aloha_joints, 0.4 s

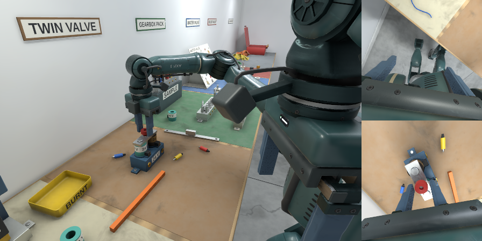R joints 125 42 -116 81 -65 93 160, 511 -271 122, 0 -1 -100, -81 58 0, 36. L joints 152 40 -98 113 -34 101 -105, 256 133 258, 0 0 -100, 0 -100 0, 110. Torso joints 250. Base. Camera 377 313 453, 2 -89 -45, -100 -3 0
[2.647, 0.699, -1.714, 1.978, -0.596, 1.755, -1.825, 1.00, 2.178, 0.732, -2.021, 1.420, -1.139, 1.629, 2.786, 0.33, 0.250, 0.000, 0.000, 0.000]

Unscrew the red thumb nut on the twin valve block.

[2.647, 0.699, -1.714, 1.978, -0.595, 1.756, -1.825, 1.00, 2.188, 0.728, -2.038, 1.419, -1.128, 1.622, 2.878, 0.16, 0.250, 0.000, 0.000, 0.000]
